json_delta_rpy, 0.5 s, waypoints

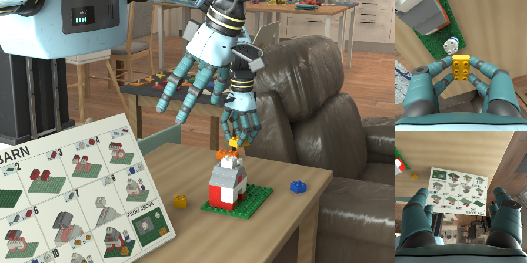R 531 -235 381, -39 -4 -92, 11 -99 0, 112, tips 19 -66 131, 19 66 131, -19 66 131, -19 -66 131. L 348 307 134, -1 1 -100, -94 33 1, 24, tips 19 20 129, 19 -21 130, -19 -20 131, -19 20 130. Base. Camera 1029 -1032 626, -49 81 -30, 85 52 1

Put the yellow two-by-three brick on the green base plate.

{"right": {"position": {"x": 0.3, "y": -0.5, "z": -0.2}, "rotation": {"roll": 0.1, "pitch": 0.1, "yaw": 0.0}, "middle": {"middle_x": 0.0, "middle_y": -0.1, "middle_z": 0.0}, "ring": {"ring_x": 0.0, "ring_y": 0.1, "ring_z": 0.0}}, "left": {"position": {"x": 91.0, "y": -36.3, "z": -49.8}, "rotation": {"roll": 0.0, "pitch": -0.4, "yaw": 23.8}, "grip": 0.09, "thumb": {"thumb_x": 0.0, "thumb_y": -25.9, "thumb_z": -12.9}, "index": {"index_x": 0.0, "index_y": 41.6, "index_z": -27.2}, "middle": {"middle_x": 0.0, "middle_y": 42.6, "middle_z": -28.2}, "ring": {"ring_x": 0.0, "ring_y": -42.3, "ring_z": -28.0}}, "base": {"forward": -0.1, "left": -0.1, "turn_left": 0.0}}
